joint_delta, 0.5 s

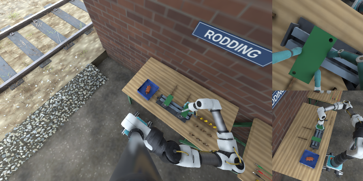R joints 70 65 -75 107 -99 90 131, 454 -282 152, 0 0 -100, 0 100 0, 58, tips 0 -48 201, 25 14 199, -25 15 200. Torso joints 470. Base. Camera 23 23 1119, 28 23 -93, 61 -79 -1

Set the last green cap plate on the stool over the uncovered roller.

R491489493496484497508485t500540492i486472491m514470491 B500500500
